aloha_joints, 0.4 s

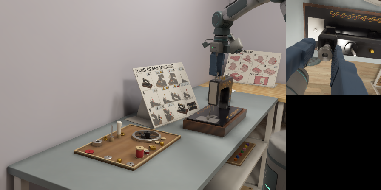R joints 60 27 88 0 65 153, 319 -499 263, 0 0 -100, -54 -84 0, 35. Torso joints 167. Base. Camera 498 1157 521, 10 -97 -23, -99 -11 5
[1.046, 0.471, 1.539, -0.002, 1.135, 2.665, 0.39, 0.167, 0.000, 0.000, 0.000]

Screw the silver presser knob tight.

[1.029, 0.487, 1.511, 0.002, 1.142, 1.737, 0.39, 0.167, 0.000, 0.000, 0.000]
